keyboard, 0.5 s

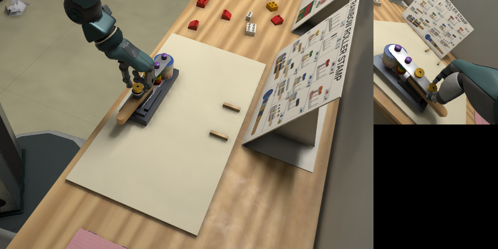R -60 657 647, 0 100 0, 96 0 -27, 16, tips 14 25 125, 15 68 126, 7 45 70. Base. Camera 763, 7 78 63, 100 -10 0

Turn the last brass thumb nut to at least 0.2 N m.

> x14 thumb -13 12 0 index 14 -11 0
